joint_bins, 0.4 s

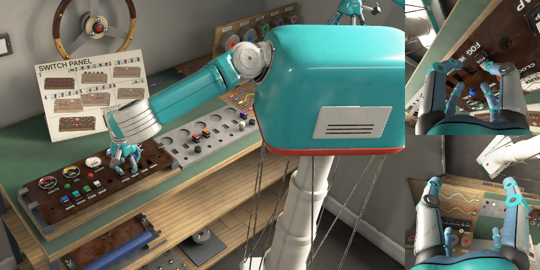R joints 79 47 -46 112 99 -112 -8, 385 -162 472, 0 0 -100, 0 100 0, 126, tips 0 -73 123, 72 0 123, 0 72 123, -72 0 123. L joints -46 64 10 98 77 -56 -71, 122 602 98, 8 -11 -99, -58 80 -14, 49, tips 0 31 123, 32 0 123, 0 -32 124, -31 0 123. Torso joints 681. Base. Camera -996 509 1111, 78 -11 -62, -9 -99 6

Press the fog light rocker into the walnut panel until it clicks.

129 126 127 126 127 128 128 255 128 128 128 128 128 128 128 128 128 128 128 128 136 125 120 119 127 130 124 115 128 130 128 128 128 128 128 128 128 128 128 128 128 128 128 128
